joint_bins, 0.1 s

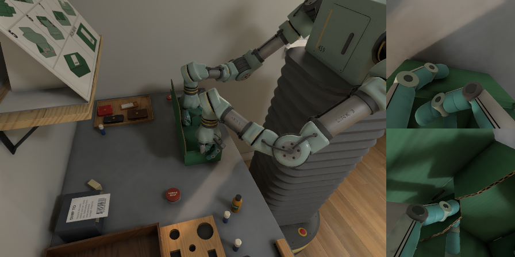R joints 37 12 -29 78 76 -125 -38, 543 -146 46, 6 10 -99, -33 94 8, 72, tips 0 4 142, 96 56 128, -12 12 146. L joints 43 8 -53 81 82 -136 -32, 505 79 52, 5 15 -99, 67 73 14, 35, tips 0 -30 99, 10 -6 146, -29 -18 148. Torso joints 496. Base. Camera 646 611 696, -12 -73 -67, -99 14 2

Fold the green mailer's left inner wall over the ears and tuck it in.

128 128 128 128 128 128 128 129 128 128 128 128 128 128 128 128 128 128 128 128 128 128 128 128 35 128 129 130 128 128 128 130 129 128 128 128 128 128
